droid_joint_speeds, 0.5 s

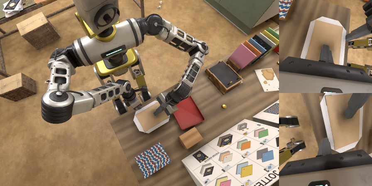R joints 115 5 -127 128 -117 51 36, 319 10 34, 32 17 -93, 93 10 34, 0. L joints 43 49 -52 116 84 -66 147, 395 83 48, 7 -64 -76, -99 -10 0, 0. Torso joints 371. Base. Camera 551 -19 806, -38 8 -92, 40 91 -8

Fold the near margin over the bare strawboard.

[0.05, 0.22, 0.03, -0.18, 0.61, -0.27, -0.68, 1.00, 0.00, 0.00, 0.00, 0.00, 0.00, 0.00, 0.00, 1.00, 0.000, 0.000, 0.000, 0.000]
